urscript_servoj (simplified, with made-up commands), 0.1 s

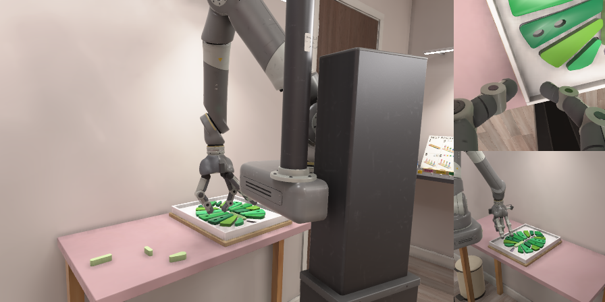R joints -70 31 -48 139 36 37 68, 357 145 957, -6 -2 -100, -6 -100 3, 27, tips 0 -27 176, 30 124 157, 0 23 177, -30 122 160. Torso joints 858. Base. Camera -535 515 1259, 91 -41 -12, -41 -91 1
servoj([-1.2203, 0.5352, -0.8329, 2.4209, 0.6347, 0.6537, 1.1825])
rq_move(209)
set_thumb([0.000, -0.027, 0.176])
set_index([0.030, 0.124, 0.157])
set_middle([0.000, 0.023, 0.177])
set_ring([-0.030, 0.122, 0.160])
set_torso([0.858])
set_base([0.000, 0.000, 0.0000])

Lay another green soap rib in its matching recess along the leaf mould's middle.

servoj([-1.2791, 0.5023, -0.7405, 2.4109, 0.5193, 0.6341, 1.0355])
rq_move(207)
set_index([0.030, 0.125, 0.157])
set_middle([0.000, 0.025, 0.178])
set_ring([-0.030, 0.125, 0.157])
set_base([0.000, 0.000, 0.0005])
